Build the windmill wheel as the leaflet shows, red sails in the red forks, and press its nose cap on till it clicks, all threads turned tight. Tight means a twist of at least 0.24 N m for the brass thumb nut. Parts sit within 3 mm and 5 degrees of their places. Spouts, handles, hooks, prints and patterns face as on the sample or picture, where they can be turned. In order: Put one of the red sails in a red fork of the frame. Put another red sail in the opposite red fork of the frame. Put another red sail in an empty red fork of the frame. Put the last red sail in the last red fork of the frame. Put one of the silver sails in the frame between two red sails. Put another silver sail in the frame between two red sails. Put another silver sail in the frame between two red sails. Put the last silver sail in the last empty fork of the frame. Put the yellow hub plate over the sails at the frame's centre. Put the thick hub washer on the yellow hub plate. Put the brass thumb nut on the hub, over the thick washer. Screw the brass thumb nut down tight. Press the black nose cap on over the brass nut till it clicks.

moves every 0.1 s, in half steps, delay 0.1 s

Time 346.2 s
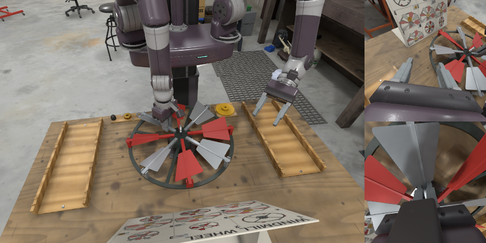C545 R484646391499600500559500581011e481519399 L571614371448561441425500566062e584514423

R497502502500502500517
hold
R498500501499500498500
hold
R500494500
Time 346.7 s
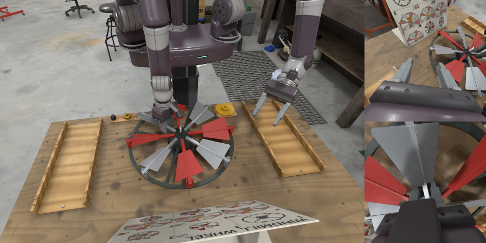C545 R484646392500600500559500580028e480520399 L571614371448561441425500566062e584514423

R498490501
R498476501
R498458501
R498440501
R497428502500500497500
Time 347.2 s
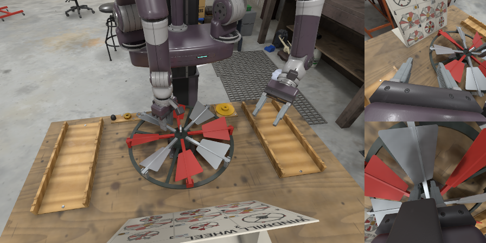C545 R484641391500600500559500581028e480515400 L571614371448561441425500566062e584514423

R495432497499500493528
R491448492496500485500
R488468489493502478500
R488482484492502471500
R487488480488500466500
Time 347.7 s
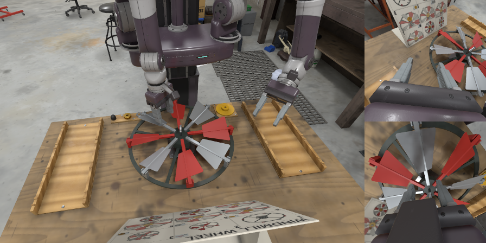C545 R483627390510599497560497580056e470503411 L571615371448561441425500566062e585514423

R485492478487500464500
R486492476487500464500e454524519
R486492476487500464500e463516492
R484490474487502464500
R483490475488502466500e463526492 Le500500500
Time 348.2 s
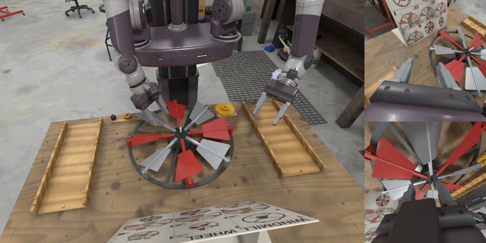C545 R480625384540591487558486581056e455510421 L571614371448561441425500566062e585514423

R477488475485502468500e463522483 Le503498498
R472490471482504474500e462520482 Le505500496
R467488465477506480500e466518486 Le505500496
R462488459474508487500
R459488456473512491500e471514492
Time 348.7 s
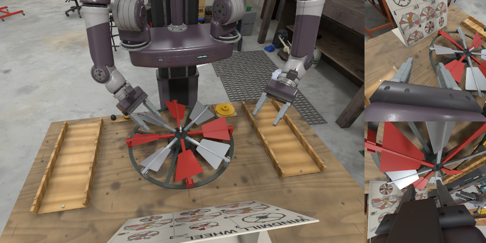C545 R474623376561575473556483581056e445516418 L571614371448561441425500566062e585514423

R457486455469512494500e470512488
R458488460472512497500e473510488
R469492471480510498500e481508492
R483494485489506499500e491504495
R493496495
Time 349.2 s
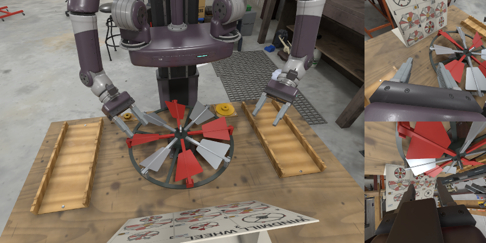C545 R465620365561563452563498578056e438519416 L571614371448561441425500566062e585514422

hold
hold
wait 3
R502498503
hold
hold
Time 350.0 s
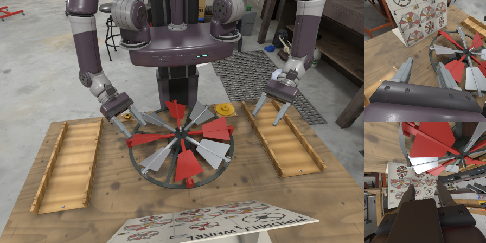C545 R464620364561562450563500577056e438519415 L571614371448561441425500566062e585514422

hold
B498501500
B490503500
B478507500
B464512500
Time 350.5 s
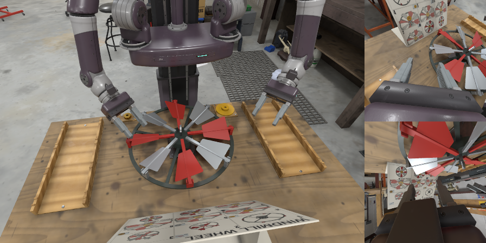C545 R464620366561562451563499577056e438519417 L571615372448562441425500566062e586514424

B453516500
B445518500
R502496506498500501500 B441519500
B439520499
B441520499
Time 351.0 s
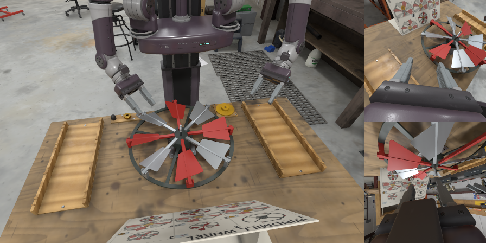C545 R469619392561562450563500577056e443519442 L575614398448561441425500566062e590514449

B446518500
B454515500
B465511500
B478507500
hold
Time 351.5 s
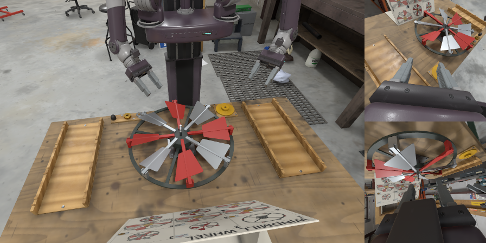C545 R474619421561562450564501577056e447519469 L580614427448561441425500566062e595514476

hold
hold
hold
hold
hold
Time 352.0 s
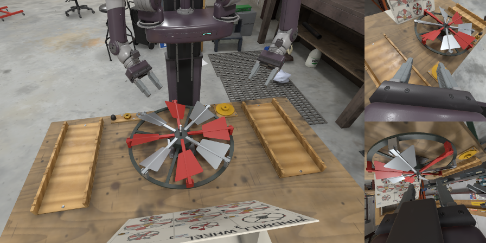C545 R473620420561562450563500577056e448519472 L580615426448562441425500566062e595514478

hold
hold
hold
hold
hold
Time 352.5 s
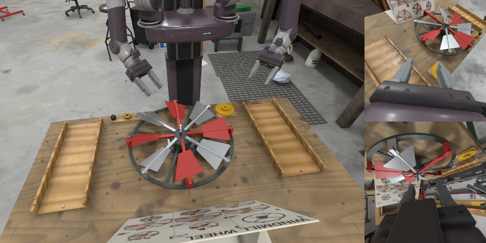C545 R474620420561562450563500577056e448519472 L580614426448561441425500566062e595514478

R495502504500502500500 L494502505
R487508506500506500500e493506495 L487508506
R471524505501512502500e479510486 L468524508
R455536508501520502500e468518479 L449540513
R442548511501526502500e459530481 L431554516e490520487
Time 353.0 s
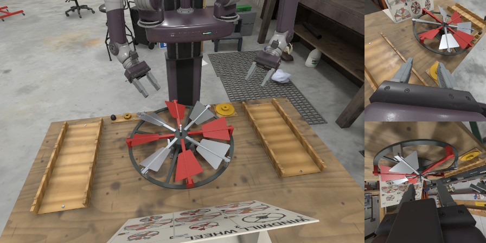C545 R470623421557562447568500573056e446521470 L576618428448561441425500566062e594515477

R436552513501528502500 L423560518
R437554514498530501500 L421564520
R437552514498530501500e455548498 L425562519
R444550514498526501500 L440556517
R456550509499520498500 L454552513500502500500
